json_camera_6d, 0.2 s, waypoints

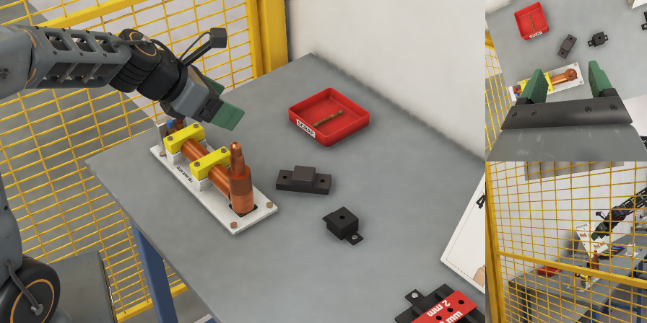R -33 -91 1189, 71 30 64, 42 56 -72, 70. Base. Camera 956, -9 -75 -65
{"arm": {"position": [-0.033, -0.091, 1.189], "rotation": [0.571, -0.775, -0.271, 0.416, 0.558, -0.718], "gripper": 0.070}, "base": [0.000, 0.000, 0.000]}

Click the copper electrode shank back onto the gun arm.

{"done": true}
